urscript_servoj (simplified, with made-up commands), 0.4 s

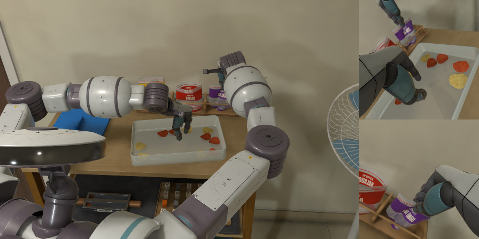R joints 128 25 -85 57 -106 45 -161, 1091 -107 145, 26 9 -96, 91 31 28, 0, tips 21 48 155, 30 66 156, 5 63 154. L joints 130 30 -90 105 59 -76 69, 795 -32 76, 2 0 -100, -99 16 -2, 13, tips 22 -35 153, 23 -82 155, 9 -54 93. Torso joints 291. Camera -256 -485 947, 75 33 -58, 38 -93 -4
right: servoj([2.2381, 0.4445, -1.4893, 1.0022, -1.8533, 0.7835, -2.8126])
right: rq_move(255)
right: set_thumb([0.021, 0.048, 0.155])
right: set_index([0.030, 0.066, 0.156])
right: set_middle([0.005, 0.063, 0.154])
left: servoj([2.2620, 0.5322, -1.5745, 1.8291, 1.0224, -1.3219, 1.2061])
left: rq_move(228)
left: set_thumb([0.022, -0.035, 0.153])
left: set_index([0.023, -0.082, 0.155])
left: set_middle([0.009, -0.054, 0.093])
set_torso([0.291])

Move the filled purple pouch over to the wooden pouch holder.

right: rq_move(208)
right: set_thumb([0.021, 0.037, 0.152])
right: set_index([0.030, 0.079, 0.154])
right: set_middle([0.005, 0.079, 0.154])
left: rq_move(229)
left: set_index([0.022, -0.082, 0.155])
left: set_middle([0.009, -0.055, 0.093])
